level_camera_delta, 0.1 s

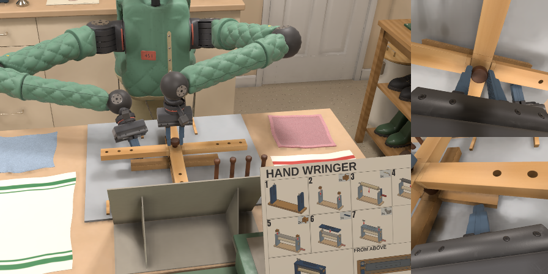R -198 1034 1383, 38 64 -67, -87 0 -49, 0. L -74 954 1365, 0 100 0, -99 0 -16, 30. Base. Camera 1060, 2 56 83, 100 -3 0

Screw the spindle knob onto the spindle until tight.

R500500500 L500500500500557500470 B500500500
